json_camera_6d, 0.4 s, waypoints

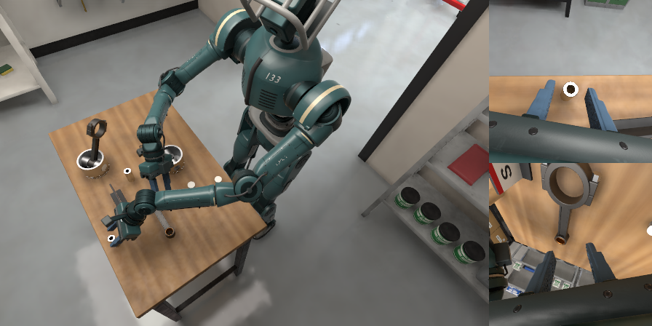R -285 98 992, 9 92 38, 45 -38 81, 46. L -427 237 929, -67 59 45, -39 -79 47, 45. Base. Camera 1876, 7 -54 -84
{"right": {"position": [-0.285, 0.098, 0.992], "rotation": [-0.888, -0.095, 0.450, 0.450, -0.375, 0.810], "gripper": 0.046}, "left": {"position": [-0.427, 0.237, 0.929], "rotation": [-0.638, -0.138, -0.758, -0.385, -0.794, 0.469], "gripper": 0.045}, "base": [0.000, 0.000, 0.000]}

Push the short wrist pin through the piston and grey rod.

{"right": {"position": [-0.285, 0.098, 0.992], "rotation": [-0.888, -0.095, 0.451, 0.451, -0.375, 0.810], "gripper": 0.055}, "left": {"position": [-0.433, 0.248, 0.943], "rotation": [-0.635, -0.141, -0.759, -0.387, -0.793, 0.471], "gripper": 0.040}, "base": [0.000, 0.000, 0.000]}
